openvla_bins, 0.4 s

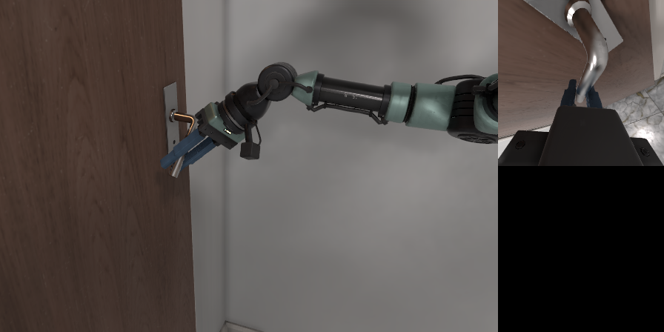R -137 -3 804, -76 55 35, 60 37 71, 16. Camera 1330, 2 -89 -46

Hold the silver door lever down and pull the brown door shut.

109 124 135 128 122 125 0
